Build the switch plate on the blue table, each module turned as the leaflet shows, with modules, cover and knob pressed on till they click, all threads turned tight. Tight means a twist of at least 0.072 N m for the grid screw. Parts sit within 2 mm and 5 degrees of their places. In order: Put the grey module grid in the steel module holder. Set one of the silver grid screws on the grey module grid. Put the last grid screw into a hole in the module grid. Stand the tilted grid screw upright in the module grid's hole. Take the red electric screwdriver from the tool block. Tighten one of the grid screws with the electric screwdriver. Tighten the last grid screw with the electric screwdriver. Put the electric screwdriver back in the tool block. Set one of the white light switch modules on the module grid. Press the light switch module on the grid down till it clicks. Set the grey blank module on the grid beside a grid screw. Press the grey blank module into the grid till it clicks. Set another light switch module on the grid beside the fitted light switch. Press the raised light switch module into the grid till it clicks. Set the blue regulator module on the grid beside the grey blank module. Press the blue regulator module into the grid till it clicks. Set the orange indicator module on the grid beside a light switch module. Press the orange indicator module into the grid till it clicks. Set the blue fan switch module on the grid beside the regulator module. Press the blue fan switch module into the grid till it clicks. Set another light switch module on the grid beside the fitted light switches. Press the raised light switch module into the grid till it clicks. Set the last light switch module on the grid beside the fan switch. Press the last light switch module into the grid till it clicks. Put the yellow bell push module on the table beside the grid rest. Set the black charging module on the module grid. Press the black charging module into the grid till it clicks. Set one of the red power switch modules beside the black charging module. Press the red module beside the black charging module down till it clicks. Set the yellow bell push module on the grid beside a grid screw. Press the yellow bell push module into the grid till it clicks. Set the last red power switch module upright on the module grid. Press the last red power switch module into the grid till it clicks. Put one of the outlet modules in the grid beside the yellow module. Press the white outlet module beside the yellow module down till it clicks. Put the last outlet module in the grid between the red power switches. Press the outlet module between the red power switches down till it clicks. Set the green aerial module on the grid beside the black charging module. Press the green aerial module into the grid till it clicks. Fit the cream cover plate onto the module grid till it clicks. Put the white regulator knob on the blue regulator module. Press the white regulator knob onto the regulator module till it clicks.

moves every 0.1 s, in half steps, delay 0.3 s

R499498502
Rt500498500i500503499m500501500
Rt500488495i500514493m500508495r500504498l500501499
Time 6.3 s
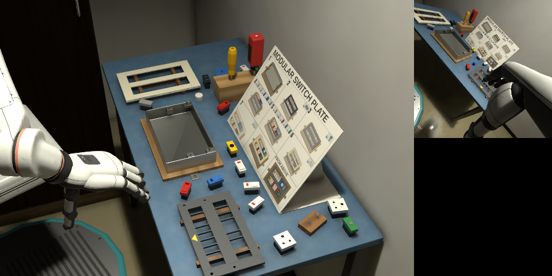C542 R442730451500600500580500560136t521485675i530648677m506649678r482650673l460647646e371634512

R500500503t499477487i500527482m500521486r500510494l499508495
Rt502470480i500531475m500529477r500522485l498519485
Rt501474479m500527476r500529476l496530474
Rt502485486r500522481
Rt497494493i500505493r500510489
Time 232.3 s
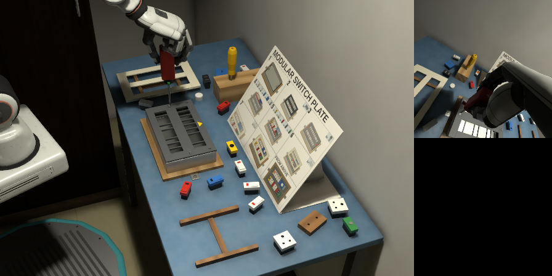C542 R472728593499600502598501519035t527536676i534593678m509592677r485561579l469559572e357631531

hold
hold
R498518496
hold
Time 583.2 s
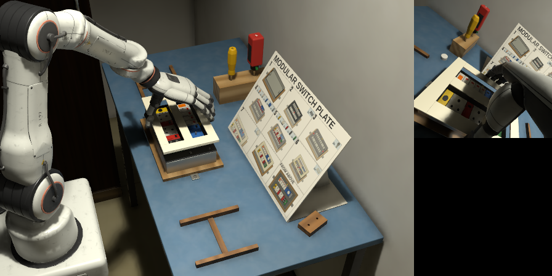C542 R478765566499600499595501531136t521478671i530661669m506661672r483661666l460651642e415635478

R501500498
hold
R500498497
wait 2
R501510498499500504500t498536505i499475507r501490503
R503522500497500510500
R504524501497500510500
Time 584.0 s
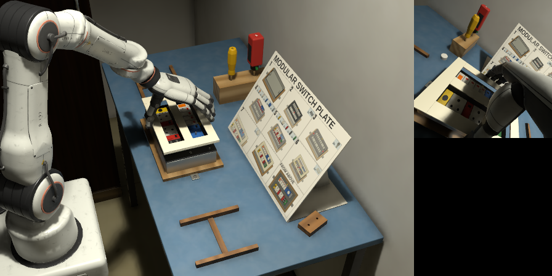C542 R478765566499600499595501531136t521478671i530661669m506661672r483661666l460651642e415635478

R504516501499500509500
R501510498
R500506497
R495502496
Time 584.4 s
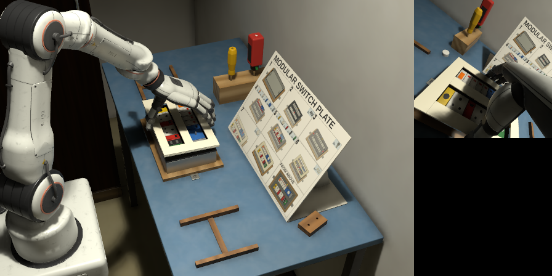C542 R479770566492600497595508531136t521478671i530661669m506661672r483661666l460651642e418637482

R491500496501500498500
R492500497503500492500
R494504495504500488500t497535505m500482503r500489504
R495504496503500490500
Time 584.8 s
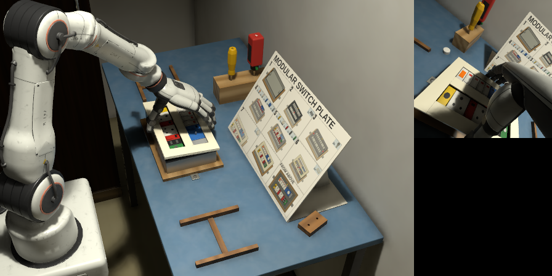C542 R478771566491600497595509531136t521478671i530661669m506661672r483661666l460651642e418637482

R497502498503500492500
R498502499
R500502497
R500502497
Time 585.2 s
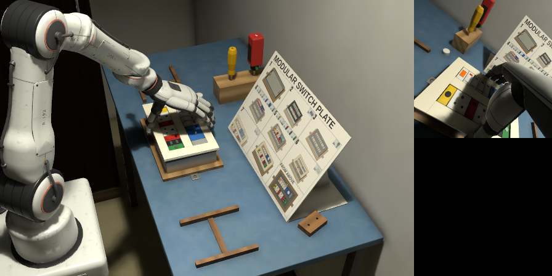C542 R478773566498600499595502532136t521478671i530661669m506661672r482660667l460651642e417637482

Rt497534505r501488504
hold
hold
R498504499
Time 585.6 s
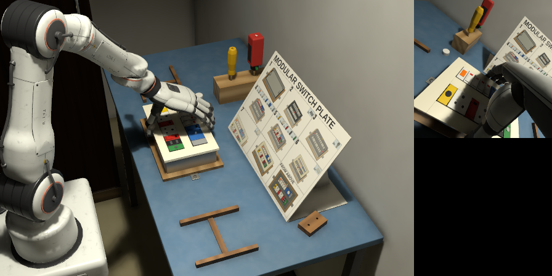C542 R478773566499600500595501531136t521477671i530660669m506660672r482660667l460651642e417637483

R498510499
R500516497
R500522497
R498522496t501542506i500478507m500485503r500493502
hold
R498520496
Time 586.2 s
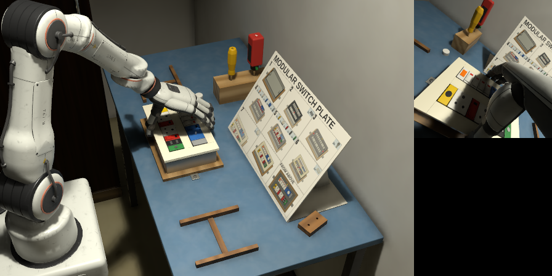C542 R478774566499600500595500531136t521477671i530660669m505660672r482660667l460651642e418637484

hold
Rt501531506i500483506m501488503r500494502
R500514497t500510503i500494502m500496501r500498501
R500508497t500499500i500500499m500500499r500501500
R500504497t500499499i500501499m500501499r500501499l500502499
R500500497t500499499i500502499m500502499r500502498l500503498
R498496496t500499498i500502498m500502498r500502498l500503498
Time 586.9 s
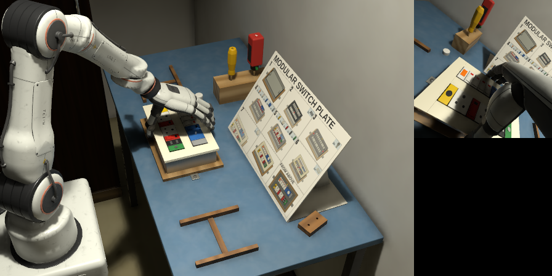C542 R478774566499600500595501532136t521477671i529662669m505662672r482661666l460651642e418637484

Rt500496497i500505496m500505496r500506495l500507495
R500496497t505486492i500512489m500509491r500509492l500513490
R501494498t499486493i500512490m501510491r501508492l499515487
R501480498t499489494i500506495r500507494
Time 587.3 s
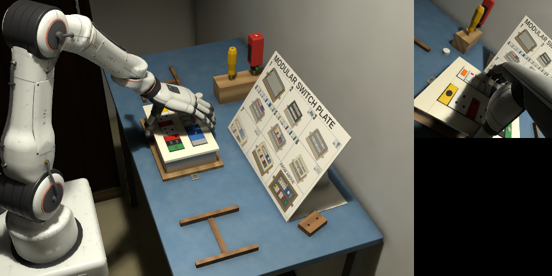C542 R478774566499600500595501531136t521474669i529664666m505664669r482664664l460655640e417637483

R500466497t498496497i500500501r500504497
R500454497t500498498
R498450499
R498466499
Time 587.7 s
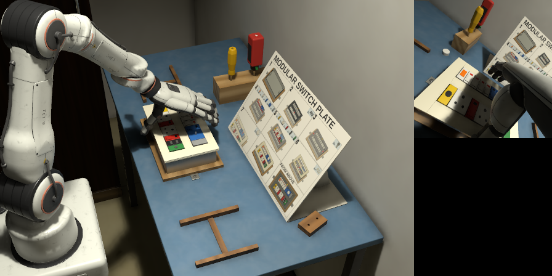C542 R478771566499600500595501531136t521459661i529676657m506674660r482674656l459670627e416636481

hold
hold
hold
R500498497
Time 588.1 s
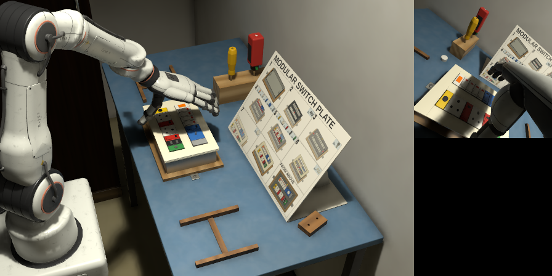C542 R478763566499600500595501531136t521458659i529674659m506675660r482675655l459671627e414635477

R496494502
R492486511
R485476524
R479466536
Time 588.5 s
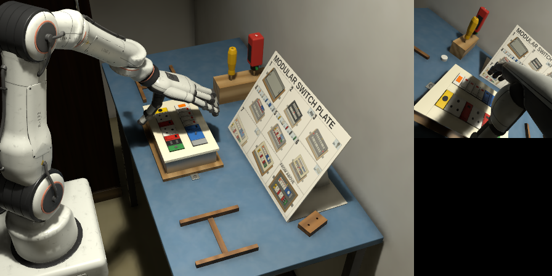C542 R478763566499600500595501531136t521458659i529674659m506675660r482675655l459671627e414635477

R476464540
R480472530
R488484516
R495494504
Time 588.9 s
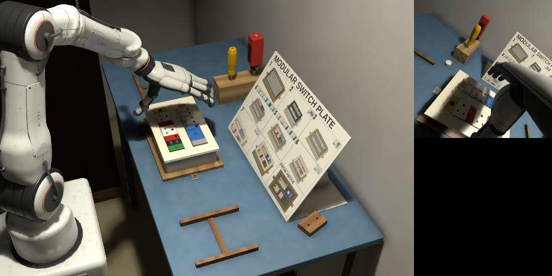C542 R474757573499600500595501531136t521458659i529674659m506675660r482675655l459671627e413635478

hold
hold
hold
Rt500501501i500499501m500498501
Rt500506505i498493507m499479504r500488505l500498502
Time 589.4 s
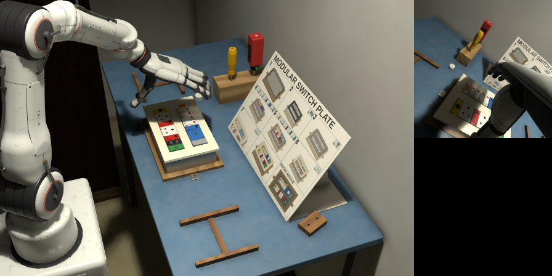C542 R472755576499600500595501531136t521458659i529674659m506675660r482675655l459671627e413635478

Rt504513510i495484513m500423494r500444508l502470520
Rt496522513i493485512m502402467r502394475l506419519
Rt499520511i494480511m503419448r503402442l511392478
Rt503513506i497487506r504443435l509420440
R501498498500500500500t502506502m501489480r503486462l506466445
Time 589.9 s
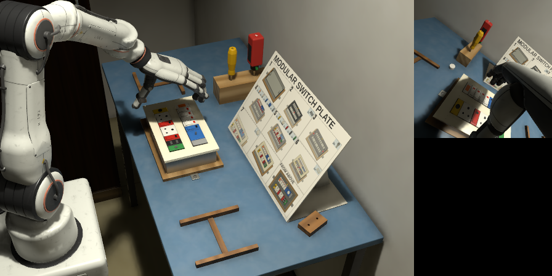C542 R472755576499600500595501531136t523470669i525662670m505601654r481613661l461635648e413635478

Rm501497490r501498488l501497472
Rm501498493r501500497
R500490497t499506502i500495502r500500498l500501495
R498476499t500511501i500490501
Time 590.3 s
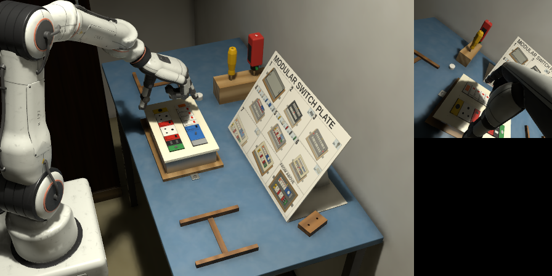C542 R472755576499600500595501531100t522484675i522647677m508564611r486557596l470555590e413635478

R502468504500492500500t500514501i500488501
R506470512498482499500t500511500i500489500
R512478521497472498500i500489500l501500500
R513486529497464498500i500488500
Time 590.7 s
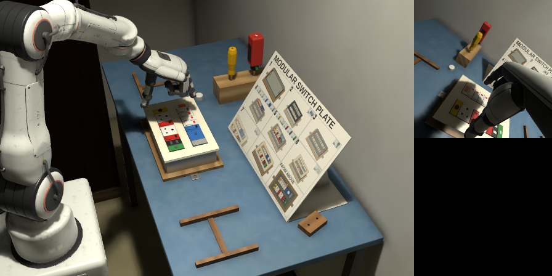C542 R473751576499600500594501533085t521493676i522636678m509562606r486557594l469556585e412634477

R515498533498456496500t500501498i500489500
R517510537498448496500t500507500i500489500
R519514539500450497500t500512500i500488500
R515516533500458497500t500511500i500489500
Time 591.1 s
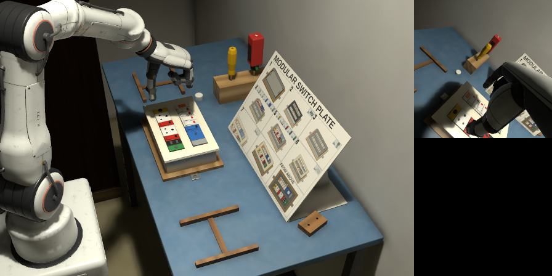C542 R475748583502600497582500557070t521501677i522622678m509562606r486557594l470556585e414635478

R513512527502464497500t500510500i500488500
R512510521502468497500t500510500i500488500
R511510518502472497500t500511500i500495500
R509510519501474498500t500510500i500496500
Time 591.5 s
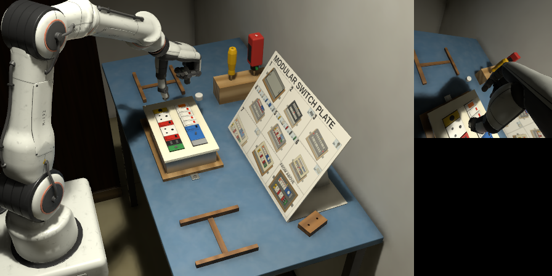C542 R479752590505600496558500581051t521513677i522608678m509562606r486557594l470556585e419637483

R509508519501476498500t500511500
R507508517504476498500t500499500
R508510516503476500500t501509499i501488498m500500498r500500498l500500498
R508510516501474498500t500502500i499499500m499500500r500500499l500499500
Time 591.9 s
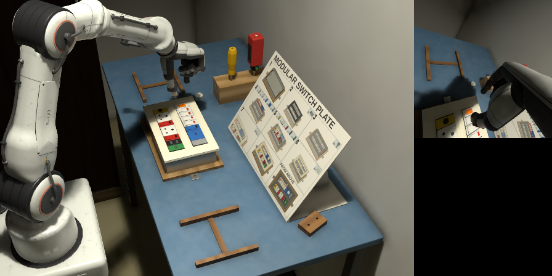C542 R482754595508600497540500592034t521526677i522601678m509562606r486557594l470556585e422639486

R508510520501472498500t500505500i499501500
R509510521502470497500t499502500m500500501r500500501l500500501
R511512523502468497500
R511514525504464498500
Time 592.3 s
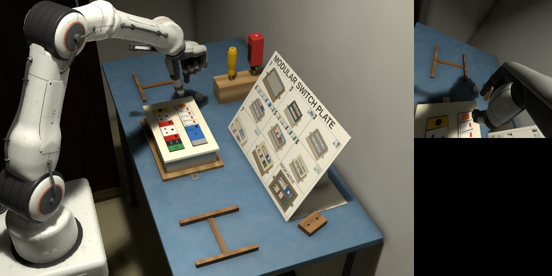C542 R484757600511599499521499598028t522531677i522597678m508562605r486557593l470555584e427642490

R513516529504458498500t500501500
R517516535502454497500
R519520539502450497500
R521526540505444496500
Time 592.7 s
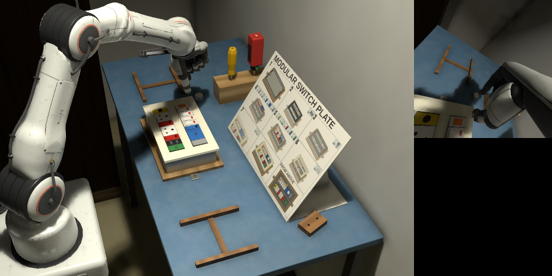C542 R487760606514599503493498600027t521533676i521599678m509562606r486557594l469555585e433648496

R519532539507444497500
R519542536506448499500
R518552530504456498500
R514554525504464498500
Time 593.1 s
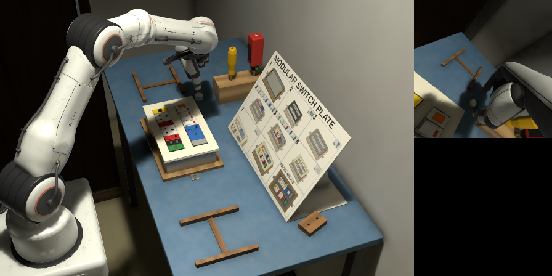C542 R491766616515598511454497589026t521533677i521599678m509562606r486557594l469556585e444661506

R508548516504476501500
R503542507
R500526500502498501500
R498508499
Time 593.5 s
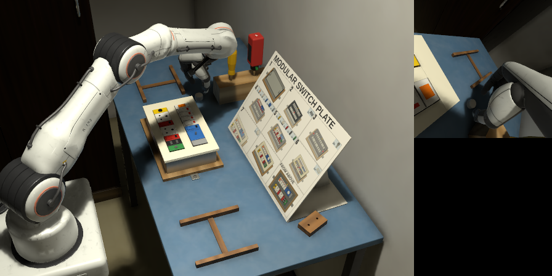C542 R494777622512598516431496573026t521533677i521599678m509562606r486557594l469556585e453678514

R500498497
hold
hold
R497504498498498496500
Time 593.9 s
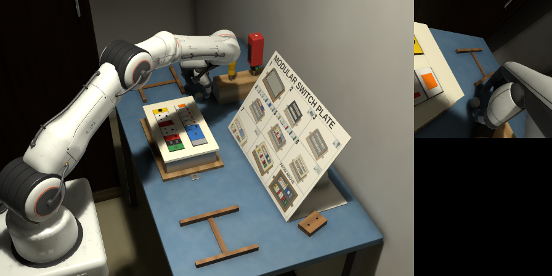C542 R494781622511598517431495572026t521533677i521599678m509562606r486557594l469556585e454681515

R494510498496498495500
R494512498
R498512499
R500512497
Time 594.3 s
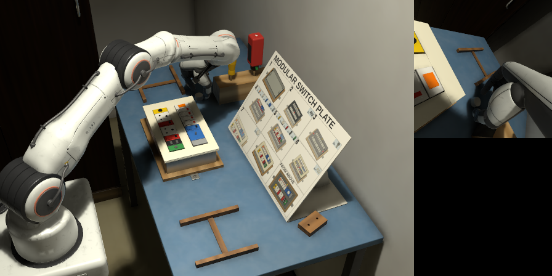C542 R494782622513598516430498571026t521533677i521599678m509562606r486557594l469556585e453681516

R500508497
R500504497
R498502499
hold
